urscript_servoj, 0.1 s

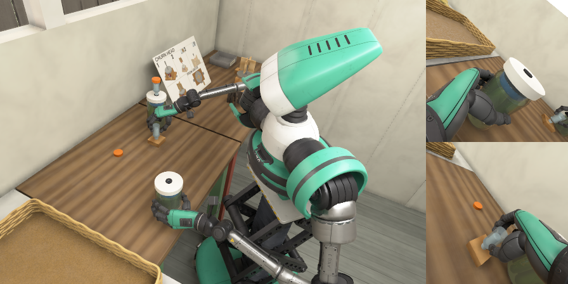R joints 113 133 -125 129 50 -26 21, 356 -479 73, 30 -4 -95, 94 -13 30, 27, tips 15 27 123, 24 69 125, 6 69 124, -10 40 63, -21 39 57. L joints 6 36 -46 124 -5 -18 111, 387 -66 85, 11 -97 -24, -99 -11 0, 86, tips 15 1 125, 21 -99 125, 4 -100 126, -13 -99 122, -28 -96 106. Torso joints 246. Base. Camera 538 568 880, -32 -71 -63, -94 32 11
servoj([1.9773, 2.3234, -2.1784, 2.2469, 0.8730, -0.4622, 0.3595]) # right
rq_move(184) # right
set_thumb([0.015, 0.027, 0.123]) # right
set_index([0.024, 0.069, 0.125]) # right
set_middle([0.006, 0.069, 0.124]) # right
set_ring([-0.010, 0.040, 0.063]) # right
set_little([-0.021, 0.039, 0.057]) # right
servoj([0.1107, 0.6291, -0.8074, 2.1608, -0.0837, -0.3204, 1.9312]) # left
rq_move(28) # left
set_thumb([0.015, 0.001, 0.125]) # left
set_index([0.021, -0.099, 0.125]) # left
set_middle([0.004, -0.100, 0.126]) # left
set_ring([-0.013, -0.099, 0.122]) # left
set_little([-0.028, -0.096, 0.106]) # left
set_torso([0.246])
set_base([0.000, 0.000, 0.0000])

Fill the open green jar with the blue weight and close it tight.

servoj([1.9775, 2.3231, -2.1763, 2.2487, 0.8734, -0.4647, 0.3609]) # right
rq_move(228) # right
set_thumb([0.019, 0.058, 0.111]) # right
set_index([0.022, 0.051, 0.119]) # right
set_middle([0.005, 0.054, 0.118]) # right
set_ring([-0.010, 0.040, 0.060]) # right
set_little([-0.020, 0.040, 0.055]) # right
servoj([0.1034, 0.6202, -0.8030, 2.1598, -0.0915, -0.3236, 1.9312]) # left
rq_move(67) # left
set_thumb([0.017, -0.042, 0.120]) # left
set_index([0.021, -0.080, 0.127]) # left
set_middle([0.004, -0.086, 0.125]) # left
set_ring([-0.013, -0.091, 0.123]) # left
set_base([0.000, 0.000, 0.0004])
